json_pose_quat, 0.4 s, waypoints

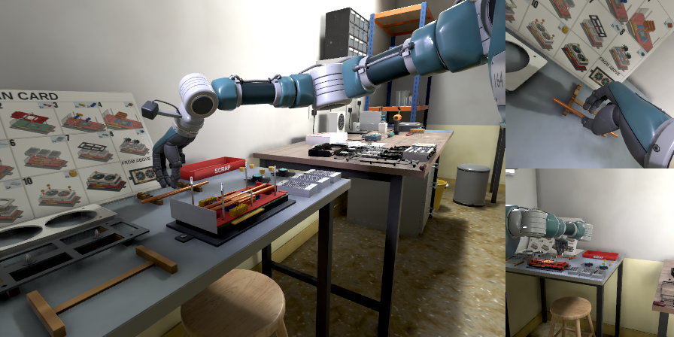R 682 -63 45, 0 1 -100, 98 -18 0, 12, tips 15 33 124, 24 60 125, 6 61 125, -10 40 66, -22 39 59. Base. Camera 202 399 213, 47 -86 -22, -88 -47 -3
{"arm": {"position": [0.682, -0.063, 0.045], "rotation": [0.002, -0.768, -0.641, -0.001], "gripper": 0.012, "thumb": [0.015, 0.033, 0.124], "index": [0.024, 0.060, 0.125], "middle": [0.006, 0.061, 0.125], "ring": [-0.010, 0.040, 0.066], "little": [-0.022, 0.039, 0.059]}, "base": [0.000, 0.000, 0.000]}

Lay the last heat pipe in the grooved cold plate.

{"arm": {"position": [0.682, -0.064, 0.023], "rotation": [-0.001, -0.765, -0.644, -0.004], "gripper": 0.016, "thumb": [0.015, 0.031, 0.124], "index": [0.024, 0.062, 0.125], "middle": [0.006, 0.063, 0.125], "little": [-0.021, 0.039, 0.059]}}
